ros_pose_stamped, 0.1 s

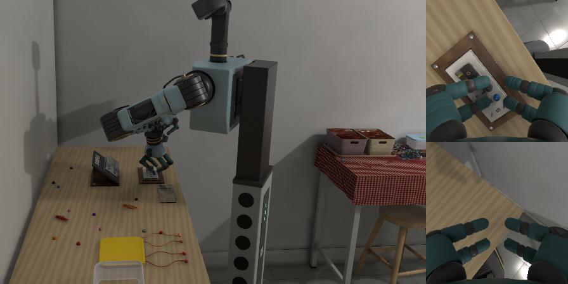R 412 -392 83, 39 -17 -91, -42 -91 0, 21, tips 19 -19 109, 19 18 109, -19 18 109, -19 -18 109. L 301 -74 23, -4 -22 -98, -98 19 0, 19, tips 19 18 109, 19 -17 109, -19 -17 109, -19 17 109. Base. Camera -456 1812 765, 26 -92 -29, -96 -29 6
right_pose: {position: {x: 0.4121, y: -0.3919, z: 0.0834}, orientation: {x: 0.953, y: -0.210, z: 0.213, w: 0.045}}
right_gripper: {position: 0.0210}
right_thumb: {thumb_x: 0.0186, thumb_y: -0.0187, thumb_z: 0.1093}
right_index: {index_x: 0.0186, index_y: 0.0185, index_z: 0.1092}
right_middle: {middle_x: -0.0186, middle_y: 0.0185, middle_z: 0.1090}
right_ring: {ring_x: -0.0186, ring_y: -0.0185, ring_z: 0.1092}
left_pose: {position: {x: 0.3007, y: -0.0737, z: 0.0228}, orientation: {x: 0.633, y: -0.766, z: 0.070, w: 0.087}}
left_gripper: {position: 0.0188}
left_thumb: {thumb_x: 0.0186, thumb_y: 0.0179, thumb_z: 0.1090}
left_index: {index_x: 0.0186, index_y: -0.0171, index_z: 0.1088}
left_middle: {middle_x: -0.0186, middle_y: -0.0171, middle_z: 0.1093}
left_ring: {ring_x: -0.0186, ring_y: 0.0172, ring_z: 0.1090}
base: {forward: 0.0000, left: 0.0000, turn_left: 0.000}

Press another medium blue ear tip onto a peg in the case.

right_pose: {position: {x: 0.4118, y: -0.3920, z: 0.0832}, orientation: {x: 0.953, y: -0.210, z: 0.213, w: 0.045}}
right_thumb: {thumb_x: 0.0186, thumb_y: -0.0188, thumb_z: 0.1092}
right_index: {index_x: 0.0186, index_y: 0.0185, index_z: 0.1091}
right_middle: {middle_x: -0.0186, middle_y: 0.0181, middle_z: 0.1087}
right_ring: {ring_x: -0.0186, ring_y: -0.0190, ring_z: 0.1092}
left_pose: {position: {x: 0.3118, y: -0.0487, z: 0.0383}, orientation: {x: 0.716, y: -0.690, z: 0.076, w: 0.073}}
left_gripper: {position: 0.0231}
left_thumb: {thumb_x: 0.0186, thumb_y: 0.0199, thumb_z: 0.1090}
left_index: {index_x: 0.0186, index_y: -0.0196, index_z: 0.1088}
left_middle: {middle_x: -0.0186, middle_y: -0.0205, middle_z: 0.1095}
left_ring: {ring_x: -0.0186, ring_y: 0.0208, ring_z: 0.1088}
base: {forward: 0.0000, left: -0.0001, turn_left: 0.000}
